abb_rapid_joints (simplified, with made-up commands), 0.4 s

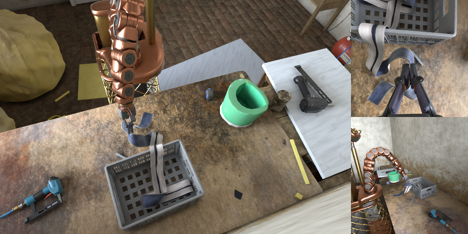R joints 15 5 -12 32 69 7 105, 547 -106 241, 44 -10 -89, 10 -98 16, 2. Torso joints 630. Camera 1072 -103 1236, -46 20 -87, 34 94 4
MoveAbsJ [15.5,4.8,-12.0,32.1,69.3,6.7,105.0], v10, fine, tool0;
g_MoveTo 1.7;
Set_torso [629.6];

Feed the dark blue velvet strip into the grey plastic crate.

MoveAbsJ [21.5,1.0,-19.7,29.5,66.4,13.4,112.7], v300, fine, tool0;
g_MoveTo 0.0;
